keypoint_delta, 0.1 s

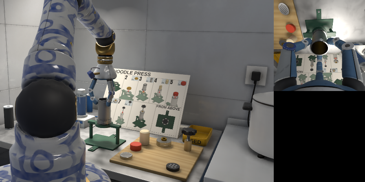R -119 246 1022, 0 100 0, -54 0 84, 48, tips 0 -32 147, 28 16 147, -27 16 147. Base. Camera 1202, 1 19 98, 100 -4 0

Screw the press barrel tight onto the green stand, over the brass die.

R500500500474500506525500495t500507497i490495496m509494496 B500500500
